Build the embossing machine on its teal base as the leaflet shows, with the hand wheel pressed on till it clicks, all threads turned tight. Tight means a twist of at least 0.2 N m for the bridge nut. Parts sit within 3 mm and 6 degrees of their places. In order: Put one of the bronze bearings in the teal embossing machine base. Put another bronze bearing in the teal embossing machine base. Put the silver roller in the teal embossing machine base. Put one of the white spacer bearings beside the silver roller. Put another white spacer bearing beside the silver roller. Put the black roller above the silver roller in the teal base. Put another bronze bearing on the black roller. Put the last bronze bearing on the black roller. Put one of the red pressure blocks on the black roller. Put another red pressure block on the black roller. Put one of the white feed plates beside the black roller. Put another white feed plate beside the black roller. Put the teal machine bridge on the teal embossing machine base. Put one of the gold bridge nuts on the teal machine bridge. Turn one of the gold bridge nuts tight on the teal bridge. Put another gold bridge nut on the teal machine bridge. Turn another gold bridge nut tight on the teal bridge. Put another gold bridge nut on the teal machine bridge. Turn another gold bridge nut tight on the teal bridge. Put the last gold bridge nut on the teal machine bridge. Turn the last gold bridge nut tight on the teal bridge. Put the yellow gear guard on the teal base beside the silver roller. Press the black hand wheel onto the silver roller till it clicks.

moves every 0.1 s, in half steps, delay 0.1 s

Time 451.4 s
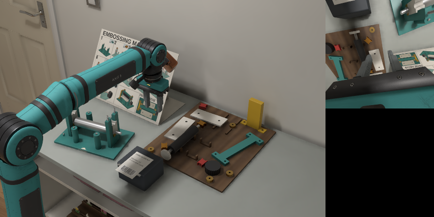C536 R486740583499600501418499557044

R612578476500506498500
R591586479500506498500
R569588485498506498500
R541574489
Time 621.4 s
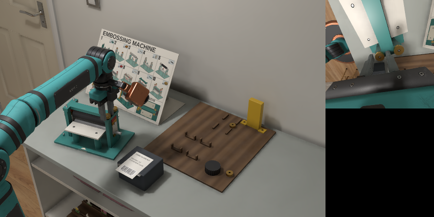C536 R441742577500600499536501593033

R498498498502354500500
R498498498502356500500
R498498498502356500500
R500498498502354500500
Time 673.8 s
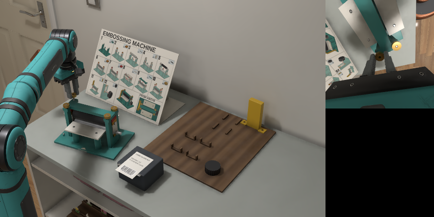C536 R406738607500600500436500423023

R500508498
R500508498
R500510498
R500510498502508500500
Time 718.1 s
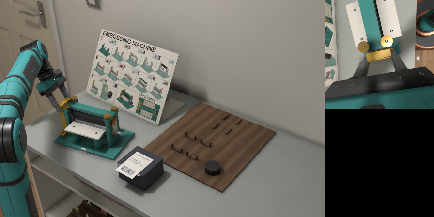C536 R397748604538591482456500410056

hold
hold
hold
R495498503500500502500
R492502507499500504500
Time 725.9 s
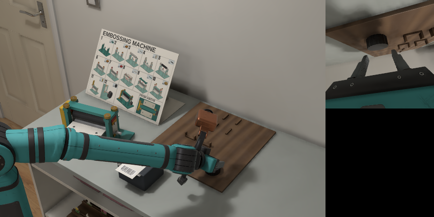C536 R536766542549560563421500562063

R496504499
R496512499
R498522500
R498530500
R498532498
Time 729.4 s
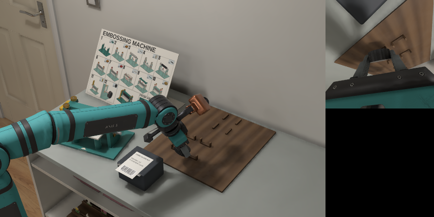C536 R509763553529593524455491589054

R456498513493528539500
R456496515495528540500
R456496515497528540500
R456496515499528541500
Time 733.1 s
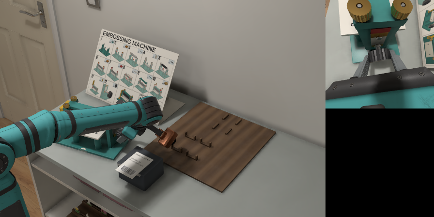C536 R453764579454577544540474588054

R482498506
R482496506
R485496505
R487498503
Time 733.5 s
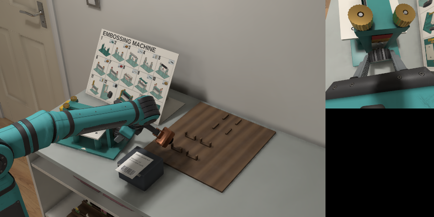C536 R450764580454577544540474588054

R489498502
R491498502
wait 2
R496496499
R501496496
R505496495
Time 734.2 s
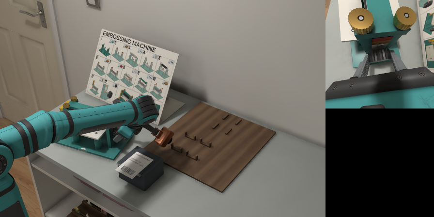C536 R450765580454577544540474588054

R508496493
hold
hold
hold
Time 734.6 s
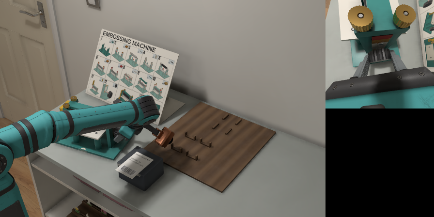C536 R451765580454577544540474588054

R496496499
R494496501
R492496500
hold
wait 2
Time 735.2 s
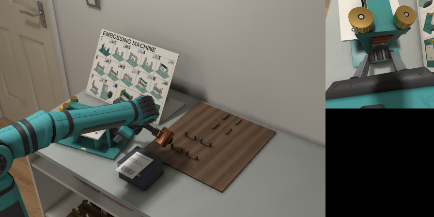C536 R450765580454577544541474588054

R498498500500500500512
hold
hold
hold
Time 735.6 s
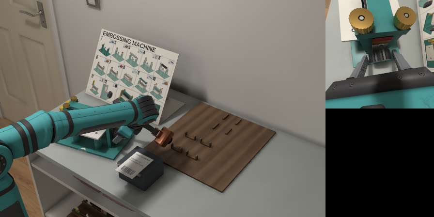C536 R450764580454577544541474588066

R498496498
R501488496
R504474493
R511450486
R516426481
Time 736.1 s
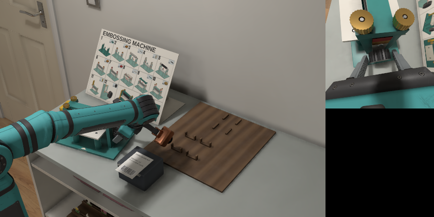C536 R450763580454577544541474588066

R522402474
R527388471
R527388471
R524398475
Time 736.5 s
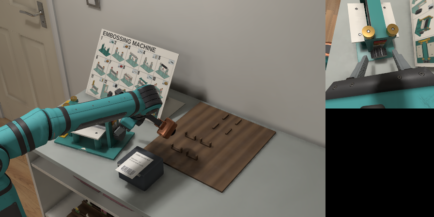C536 R455747576455577544541474588066

R517422479
R511444486
R506468491
hold
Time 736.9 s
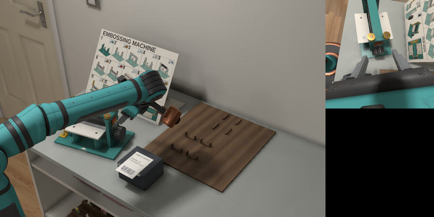C536 R458735573455577544541474588066

hold
hold
hold
hold
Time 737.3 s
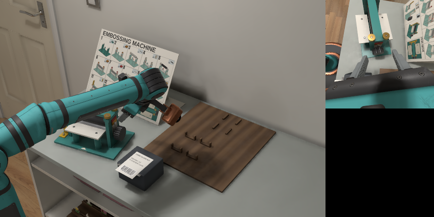C536 R458734572454577544541474588066

hold
hold
hold
hold
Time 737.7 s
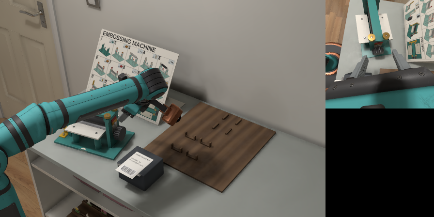C536 R458734572454577544541474588066

hold
hold
hold
hold
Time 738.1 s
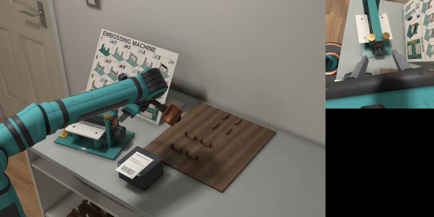C536 R458734572454577544541474588066

done
